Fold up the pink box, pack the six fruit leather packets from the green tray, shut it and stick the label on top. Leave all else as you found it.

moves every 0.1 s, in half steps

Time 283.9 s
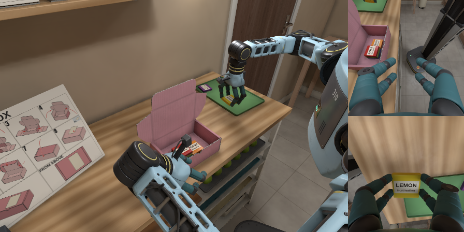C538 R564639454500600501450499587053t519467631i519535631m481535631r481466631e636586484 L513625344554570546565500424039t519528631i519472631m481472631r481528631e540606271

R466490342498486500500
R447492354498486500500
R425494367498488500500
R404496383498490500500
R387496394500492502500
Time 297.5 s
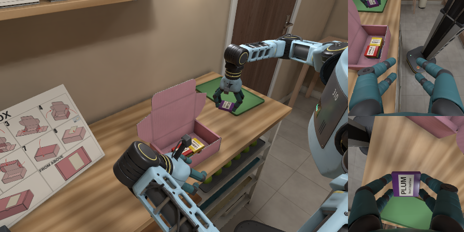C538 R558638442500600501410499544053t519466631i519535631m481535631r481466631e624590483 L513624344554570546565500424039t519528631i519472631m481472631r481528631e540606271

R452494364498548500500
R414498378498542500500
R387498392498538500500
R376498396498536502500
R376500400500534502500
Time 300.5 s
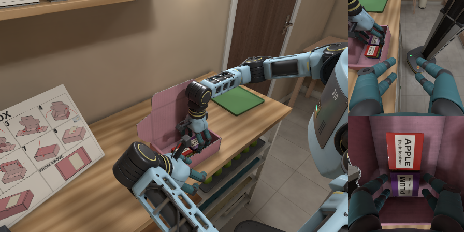C538 R522656406500600500438500578070t519457631i519543631m481543631r481457631e583602453 L513625344554570546565500424039t519528631i519472631m481472631r481528631e540606270

R504468500
R504438500t500495500i500505500m500505500r500495500
R506418501500498500500
R512418499500490500500e491464509
R530434497500468500500e500468518
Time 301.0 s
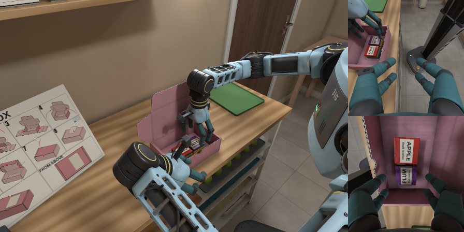C538 R523643406500600500435500576079t519452631i519547631m481547631r481453631e582599454 L513625344554570546565500424039t519528631i519472631m481472631r481528631e540606270

R549448495500444500500
R563462495500426498500
R565472495500422498500
R549482495500442498500
hold
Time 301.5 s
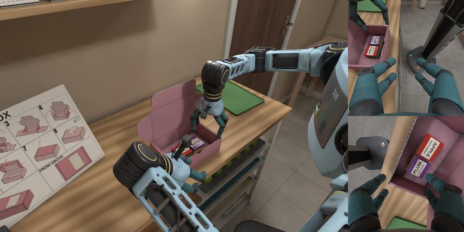C538 R533636404499600500409499541079t519452631i519547631m481548631r481452631e585595460 L513625344554570546565500424039t519528631i519472631m481472631r481528631e540606270

R512496499
hold
hold
hold
B501503497
B502511487
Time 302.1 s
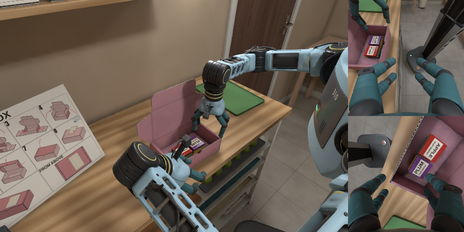C538 R534636404500600500408500538079t519452631i519547631m481548631r481452631e585595460 L513624344554570546564500424039t519528631i519472631m481472631r481528631e539606270

B505522474
B508532461
B510542450
B512550441
B514555434
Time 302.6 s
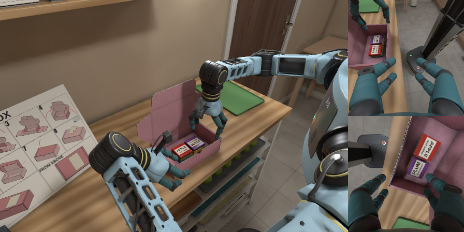C538 R532636404500600500413500550079t519452631i519547631m481548631r481452631e590595450 L503625346560570538554500416039t519528631i519472631m481472631r481528631e516606270

B515557430
B515557430
B515555433
B514551438
B512545446
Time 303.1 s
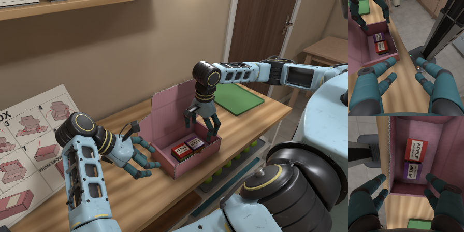C538 R526636402500600500431500572079t519452631i519547631m481548631r481452631e595595433 L482625355568570521528500404039t519528631i519472631m481472631r481528631e478606278

B509536457
B506525469
B503514482
hold
hold
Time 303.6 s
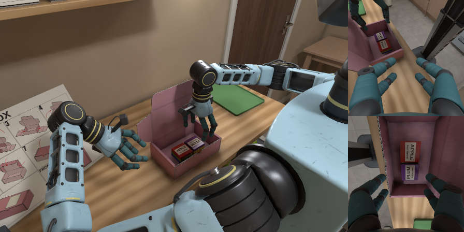C538 R524636403500600500438500579079t519452631i519547631m481548631r481452631e596595426 L476625360570570513519500402039t519528631i519472631m481472631r481528631e463606284

hold
hold
hold
R487518511500498500500 L475510526508478483500t500503500i500497500m500497500r500503500
R478538520 L454520553516456463500
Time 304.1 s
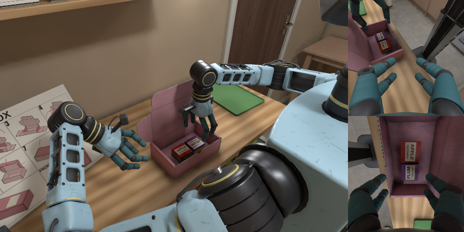C538 R524637403500600500438500578079t519452631i519547631m481548631r481452631e595595426 L475625361571569516521501402040t519528631i519472631m481471631r481528631e464606283

R480560520 L438528574523438450500
R487570511500498502500 L431532579526434446500
R498576504 L436532576523438450500
R502574500 L444528571519446456500
R504570498 L453524567514458461500
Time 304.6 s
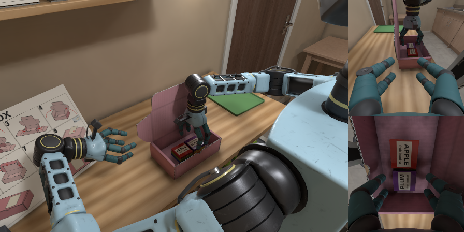C538 R520651406500600500437500578079t519452631i519547631m481548631r481452631e595600424 L462630377575536555559500419045t519531631i519469631m481469631r481531631e468614287

R504562498 L457520566512468467500
R504550500 L459518564511476469500
R504538500 L463516562509478471500
R502528500 L465516561509478471500
R504524498 L470514555509480473500
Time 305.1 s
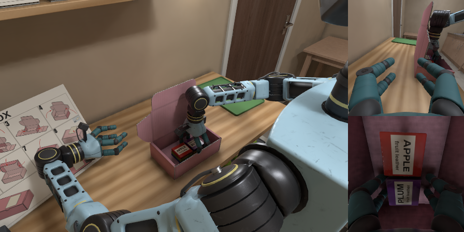C538 R520661406500600500437500578079t519452631i519547631m481548631r481452631e596604423 L453634391570514570571489431045t519531631i519469631m481469631r481531631e471617300

R504516498 L480510540506486481500
L492504523
L499500510500496498500
Rr500499500
hold
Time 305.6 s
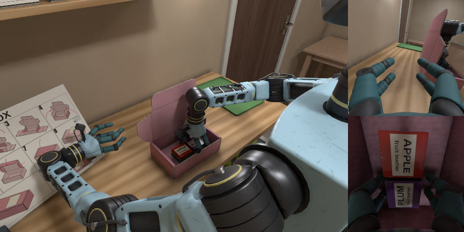C538 R521662406500600500437500578080t519452631i519548631m481548631r481453631e595605422 L450635396566507574574485435045t519531631i519469631m481469631r481531631e472616307

hold
L537498516
L572498526
Ri500501500 L589498517502506498500
L585498499504512496500e519530468
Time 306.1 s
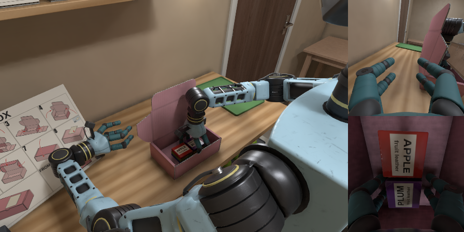C538 R521662406500600500437500578080t519452631i519548631m481548631r481452631e596605422 L459635399567507574574485435045t519531631i519469631m481469631r481531631e475621303

L573498478509520495500
Rr500498501 L566498465515524496500
L570498465523522496500
Rt500500501 L575496476528516497500
L577494494524510503500r500504501
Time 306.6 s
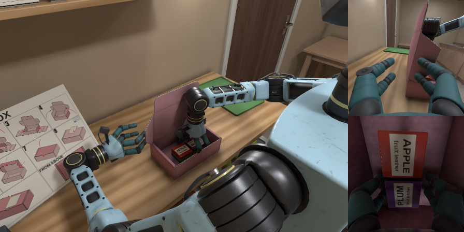C538 R520662406500600500437500578080t519452631i519548631m481548631r481452631e595605422 L473635393576498565565491424045t519531631i519469631m481469631r481527630e479626298

Rm500501500 L571492510517504508500t500494500i500506500m500506500r500496501
Rr500498500 L560494524509502509500t500488500i500512500m500512500r500490501
L547496529503502506500t500488500i500512500m500512500r500489501
Rt500500499 L535498530497500508500t500488500i500512500m500512500r500490500
L525498527493500507500t500495500i500505500m500505500r500495500
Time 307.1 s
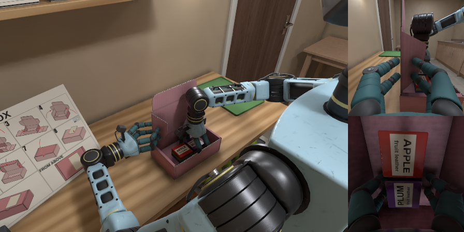C538 R521662406500600500437500578080t519452631i519548631m481548631r481452631e595605422 L484634396578497563563500422019t519517631i519481631m481481631r481517631e482629297

L520498522493500509500t500495500i500505500m500500499r500499500
L518498520493500509500t500495498i500508497m500509497r500492497
L514496518493500509500t500496498i500508497r500492497
L510498515491500509500t500496499i500509497m500510498r500491497
L509498513491500509500t500496499i500508497m500508498r500493498
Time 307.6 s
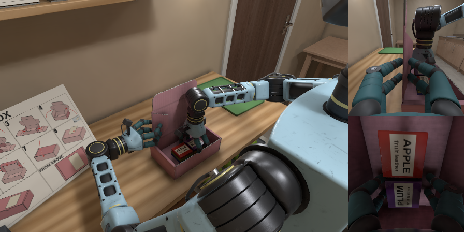C538 R520662406500600500437500578080t519452631i519548631m481548631r481452631e595605422 L487633400578505563563500422006t519511630i519488629m481488630r481510629e481628299

Ri500502500 L507498511493498509500t500496499m500507498r500494498
L505498509t500496498i500505498m500507497r500494498
Rr500497500 L505498509498500504500t500495498i500506498m500508497r500493497
L503498506i500507497m500509496r500492496
L503498506t500495498i500509497m500510496r500490496
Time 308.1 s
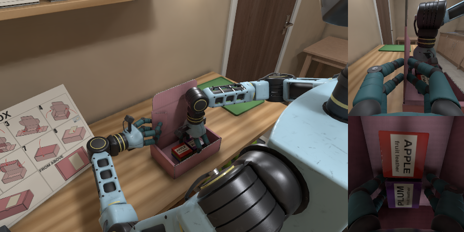C538 R520662406500600500437500578081t519452631i519549631m481548631r481452631e595605422 L487633401577510563563500422002t519509629i519491629m481490629r481508629e480627299

Lt500494498i500510496m500511495r500489495
Lt500495498i500508497m500509496r500491496
Lt500498500i500502499m500503499r500497499
Ri500499500 L506498501t500501500i500499500m500499500r500501500
L506498499t500503500i500497500m500496500r500503500
L506500497t500505500i500495500m500495500r500505500
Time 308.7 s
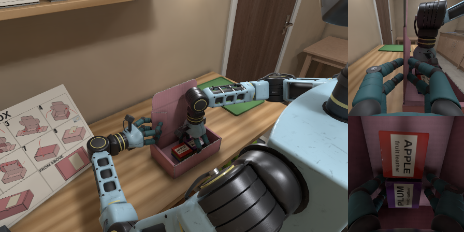C538 R520662406500600500437500578081t519452631i519549631m481548631r481452631e595605422 L487633402577510562563500422007t519512629i519488629m481487629r481510629e480627300

L505500494502500498500t500520501i500481501m500481501r500521501
Rr500497500 L503500492505500494500t500523501i500477501m500481501r500525501
L499500490505500492500t500521500i500484501m500487501r500524500
L495502487507500491500t500514500i500494501r500512500
Rm500499500 L486502482509500489500i500500501r500500501
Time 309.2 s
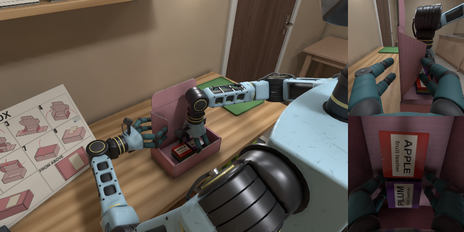C538 R520662406500600500437500578081t519452631i519549631m481549631r481452631e595605422 L487633400578505563563500422055t519539630i519468631m481470631r481537630e481628298

Ri500498500 L478502476512500485500t500502500r500495500
L465502468510500485500t500494500i500509499m500509499r500490500
Rt500500501 L452502459t500491500r500492499
Ri500498501r500497500 L446498444493500507500t500490500i500510498m500509498r500491499e472478465
L447492434484500522500t500490499i500508498m500506498r500491498
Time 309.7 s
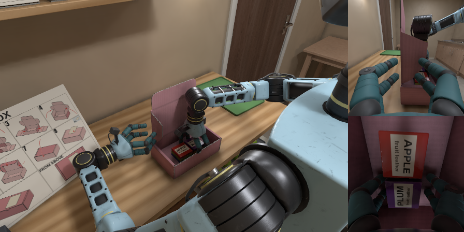C538 R520662406500600500437500578081t519452631i519549631m481548631r481451631e595605422 L478634391578500563563499422037t519531630i519478630m481478630r481526630e481628296

L463492446483500524500t500499501i500492501m500491501r500504501
L481494468i500490502m500490502
Rr500501500
Ri500497500r500502500
hold
L502500500
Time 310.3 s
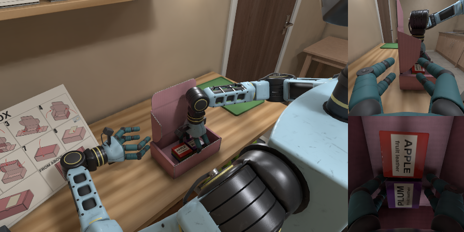C538 R520662406499600499437500578080t518452631i519549631m481548631r481451631e596605422 L474633386577510563563500422045t519531631i519469631m481470631r481530631e476624289

Rm500499501
hold
L502500502
hold
Ri500500501
hold
Rt500499500m500498500
Ri500501500
hold
R502496498500500498500r500501500 L505502492498500504500t500511500i500488500m500488500r500512500
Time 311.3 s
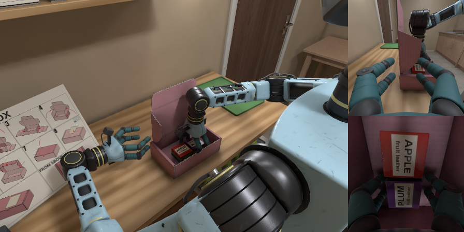C538 R521662406499600500437500578079t518452631i519547631m481548631r481451631e596605422 L474633386577510563563500422045t519531631i519469631m481469631r481531631e476624290

R502470498500502498500 L510508479493502509500t500523500i500476500m500476500r500524500
R502444500500504498500e495474510 L515512467488502515500t500521500m500478500r500522500
R502422500500504500500m500501500e495464514 L518514460486502517500t500513499i500486499
R504416500500504500500m500501500 L519516456484502518500
R504418500 L519516456484502518500
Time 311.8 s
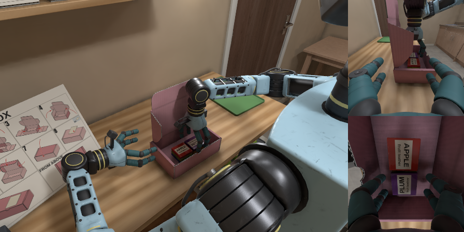C538 R520651406500600500439500579080t518452631i519548631m481548631r481452631e595600424 L476636380576522561562500422092t519555631i519446631m481446631r481554631e476623282

R502420500 L519516458484502518500
R502420500 L519518458486504519500
R523430512491500511500t500511500i500489500m500488500r500513500 L518516460486504519500
R561444537475500532500 L516514465486504519500
R598456559458500552500t500511500i500489500m500489500r500512500 L517512476486502519500
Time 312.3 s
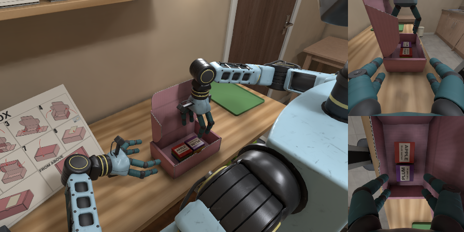C538 R522637407497600497439500579070t518457631i519543632m481543631r481458631e601596427 L479640372573537557561500421093t519555631i519446631m481445631r481554631e475619273

R621464573451500563500t500511500i500489500m500488500r500512500 L517512488486502517500
R621466575446500569500t500512500i500489500m500488500r500512500 L514510499488500515500
R603466573446500571500t500512500i500488500m500488500r500512500 L509510507491500513500
R579464573444502573500t500503499i500495499m500496499r500504499 L507510513491500511500
R557462574444502573500t500512497i500482495m500482495r500517495e607484457 L504510517491500511500
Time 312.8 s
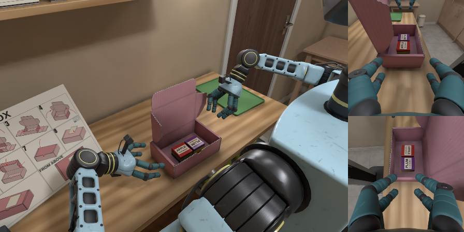C538 R543629420455581463438501579036t518475631i519527632m481526631r481475631e644596424 L481642371569549553561500421093t519555631i519446631m481445631r481555631e473617272

R542460577444502575500t500504499i500494499m500495499r500504499 L504510519491500511500
R536458578444504577500t500512497i500483495m500483495r500516495 L506510519491500511500
R524454577446504575500t500498501i500503502m500503502r500496502 L506508519493500511500
R504446573451504565500m500506502 L508508517493500511500
R479432568460502552500t500495502e431564505 L507506513493500509500
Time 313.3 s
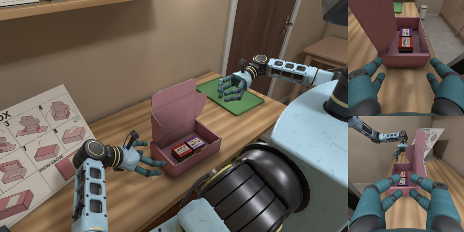C538 R550618436423524441439500579020t518481630i519517630m481517630r481483630e650601419 L482645376564559549561500421093t519555631i519446631m481445631r481555631e472617276

R453418563470502541500e406560514 L503504506495500508500
R448426551479502528500e408546514
R463452528e437528509
R483476510 L500498498
R496492502
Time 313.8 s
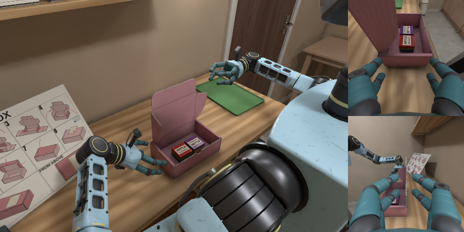C538 R542605446421501439439500579025t518479631i519521631m481521631r481479631e636609421 L483646377563562548561500420093t519555631i519446631m481445631r481555631e471617277

hold
hold
hold
hold
L500500496
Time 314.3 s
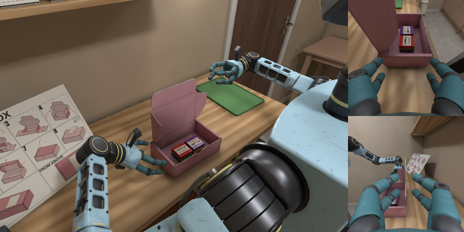C538 R542605446420500439439500580025t518479631i519521631m481521631r481479631e636609421 L483646377563562548561500420093t519555631i519446631m481445631r481555631e471617277

R500500496
hold
hold
hold
R473498473502498502500 L514502505
R447498448504498504500 L525504513500498500500
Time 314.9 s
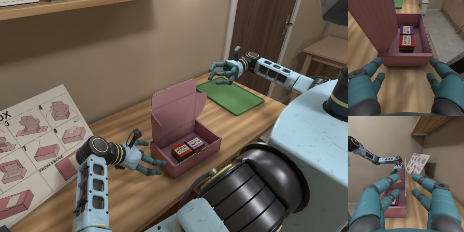C538 R541605445421500439439500579025t518479631i519521631m481521631r481479631e636609421 L483646377562562548561500421093t519555631i519446631m481445631r481555631e471617277

R429498432506498505500 L534506518
R425498430 L532508517
R429498434504500502500 L525514513
R430498438e470514499 L514520505
R434498443e468510501 L506524501
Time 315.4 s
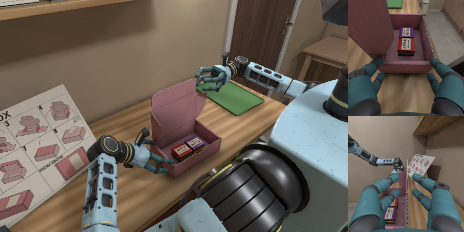C538 R526605432421500438438496579025t518479631i519521631m481521631r481479631e630614420 L488648380562562548561500421093t519555631i519446631m481445631r481555631e473619279

R439498447504502504500t500505500i500495500m500495500r500505500 L502524498
R464500456526506521500m500490500r500509500
R490504465552510540500t500505500i500495500m500496500r500504500 L502520498498498500500
R507508473573512552500t500505500i500495500m500495500r500504500
R515512475582514557500t500501500i500498499m500499500r500501500 Lt498500501
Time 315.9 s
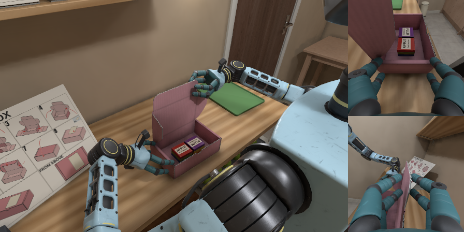C538 R519605423419500442445468577014t518485631i519516631m481515631r481485631e629617417 L489649380563560549561501421094t520555631i519445631m481445631r481555631e473620279

R514516479584514557500t500505497i500490495m500490496r500510496e532530467
R512520481587512555500t500511494i500479490m500480491r500520491e528528467 Lt497500501
R510524485589512554500t500516492i500471485m500475486r500528485e522530466 L502518498i500499501
R507530489591512552500t500514493i500468482m500479486r500530482e516532461
R507532495591514552500t500507497i500475486m500483489r500527484e514534459 Lt496500500i500500501
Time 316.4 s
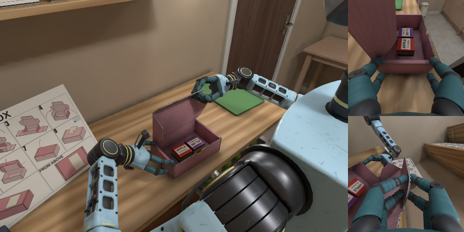C538 R522609419413500450476413542000t518496626i519510629m481503627r481489630e634624410 L489649380563560549561501421094t520554632i519444631m481445631r481555631e473620280

R504534496591514550500t500502500i500483492m500489494r500519490 Lt496501500
R502536502594514546500t500501500i500485493m500491495r500516492
R498534504594516544500i500486493m500488493r500515492
R495534506596516542500i500487494r500513493
R493532507590516540500i500488495r500512494 Lt496501499
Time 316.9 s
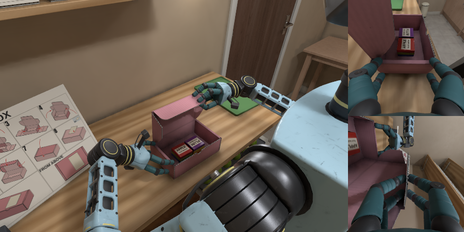C538 R522615419409500459510403478000t519494627i519509628m481505628r481491629e635631401 L489649380563560550562500421094t519555631i519445631m481445631r481555631e473620279

R495524508566512527500
R495516506 Li500501500
Rt500504498i500489496 Li500501500
R497504506502500500500t500503499i500492497m500490495r500509496
R497496506477494488500t500501500i500497499m500497499r500503499e504486519 Lt497502500
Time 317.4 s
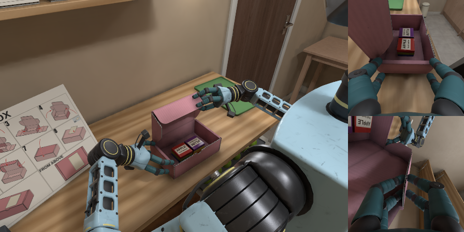C538 R522617419407500464519414452000t518494627i519508628m481505628r481491630e635633397 L489649380563560550562500422094t519555631i519444631m481445631r481555631e473620279

R500486504448490474500t500499500i500501500m500501500r500499500
R500480504427488466500t500497500i500503500m500503500r500497500
R500476502416488461500t500495500i500504500m500504500r500495500
R500474500414488459500t500490502i500510501m500512501r500490500
R504474502416486459500t500490503i500511501m500515502r500491501e502472536 Lt496501501
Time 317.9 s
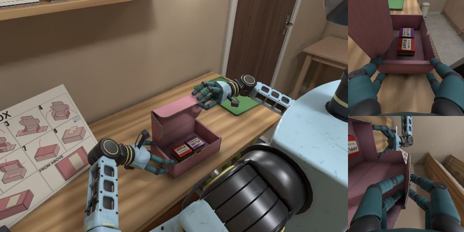C538 R522614419409501458503400491009t518489628i519514629m481510629r481487630e635629404 L489649380563560550562500422094t519555631i519445631m481445631r481555631e473620279

R522478518431488467500t500492503i500511501m500511502r500493501e513472532
R542484539446492474500t500495501i500506501m500505501e524472525
R561488555460494480500t500497501i500500501
R566494565464496480500t500492500i500503500m500506500r500493500 Lt498501500i500501501m500501500r500499500
R562502575455502473500t500490500i500506500m500509500r500490500 Lt499496500i500507501m500507501r500493501
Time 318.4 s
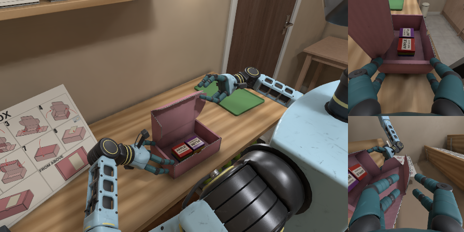C538 R531610427412500452480409536032t518477631i519525631m481523631r481477631e640623409 L488649380563560550562500421094t519556632i519446631m481446631r481554631e473620279

R555512584442508462500 Lt500493501i500512502m500512502r500488502
R549522592429514452500 Lm500511501r500489501
R542530597421518447500e519456528 Lt499494501i500509501m500504500r500496500
R527538589423516450500 Li500507501m500498499r500502499
R510546577430512454500 Lt499496500i500505501m500494499r500506499
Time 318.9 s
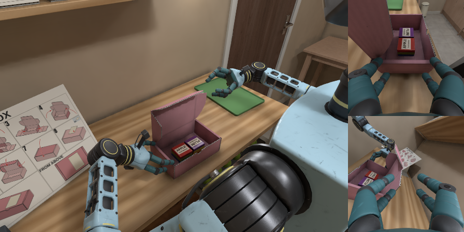C538 R541615445410506458461446575045t518469631i519531631m481530631r481469631e643615414 L488649380563560549561501421094t520555631i519445631m481455632r481545632e473620279

R488552561439506463500 Lt499497501i500504501m500494500r500506500
R469558547445502470500 Lt499498501i500503501m500495500r500505500
R460562538448498474500 Lm500496500r500504500
R456564534450498475500 Lt498499500m500497499r500503499
R454564533450498475500 Li500502500
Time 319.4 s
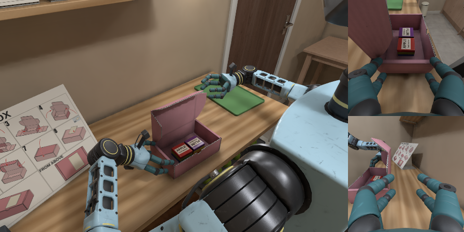C538 R537625455411508456455486588046t518469631i519531631m481530631r481469631e630615419 L488649380563560549561501421094t520555631i519445631m481449632r481551632e473620279

R457558530452498477500
R468542519465498484500 Li500501501m500499500r500501500
R481522508 Li500501501
hold
hold
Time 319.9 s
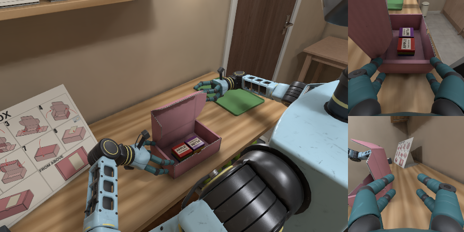C538 R531634460413506452453515587046t518469631i519531631m481530631r481469631e615613422 L489649380563560550561501421094t520555630i519445631m481447631r481553631e473620279

hold
hold
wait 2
R498502502
hold
hold
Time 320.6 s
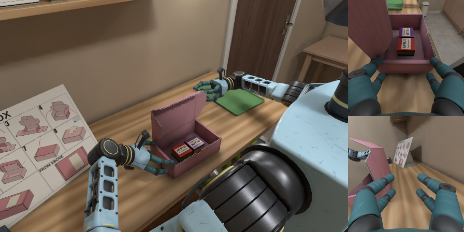C538 R531635460412506452453515587046t518469631i519531631m481530631r481469631e615613422 L489649380563560550561501421094t520555630i519445631m481446632r481554632e473620279

hold
hold
R479500468
R462500438
R468500420500494500500
R488500420498486504500e534520483
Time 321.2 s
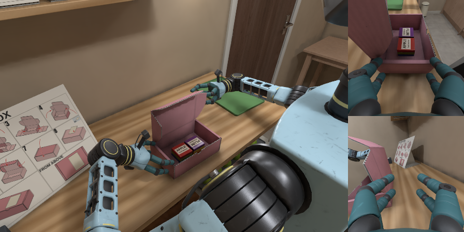C538 R527635455412507452453515587046t518469631i519531631m481530631r481469631e619617419 L489649380563560550561501421094t520555630i519445631m481446632r481554632e473620279

R510500425497478510500
R522500428496474516500
R518498425499478524500
R506496422503484526500
R490496427510492523500r500496501
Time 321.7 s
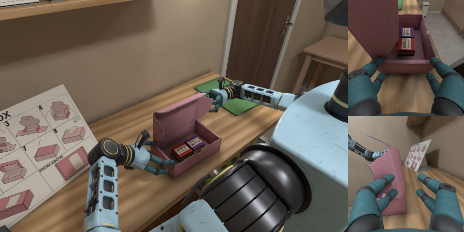C538 R529634439419498441441510580045t518469631i519531631m481531631r481473630e624621415 L489649380563560550561501421094t520555630i519445631m481446632r481554632e473620279

R475496435512496515500t500505500i500494500m500495500r500504501
R463496450509498507500t500511500i500488500m500489500r500510501
R462496464508498499500t500511500i500488500m500489500r500510501
R463498474507500495500t500511500i500488500m500489500r500509501
R468500483507500493500t500509500i500493500m500490500r500504500
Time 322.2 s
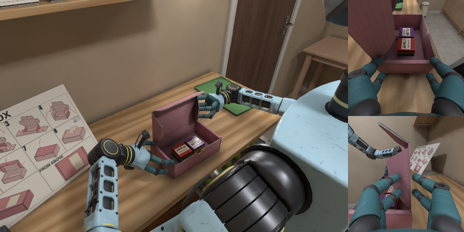C538 R524634428422497438438500578024t518480631i519520631m481521631r481483631e624624413 L489649380563560550561501421094t520555630i519445631m481446632r481554632e473620279

R473500485507502491500t500504500i500495500m500496500r500498500
R477498490507502491500t500499500i500499500m500499500r500501500
R481498492507500491500t500507497i500486494m500487495r500516494
R485498494507500491500t500517492i500473486m500474487r500528486
R486500497507500491500t500522488i500468480m500468480r500532480
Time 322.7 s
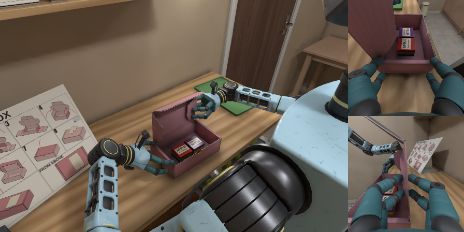C538 R519634426422506438438500579002t518490629i519508628m481510629r481493629e623623414 L489649380563560550561501421094t520555630i519445631m481446632r481554632e473620279

R490498499507500491500t500516491i500478486m500475484r500524485
R490500501t500514493i500480489m500477487r500522487
Rt500512494i500481489m500479488
R492502501r500521487
R492502501i500482491m500480489r500521488
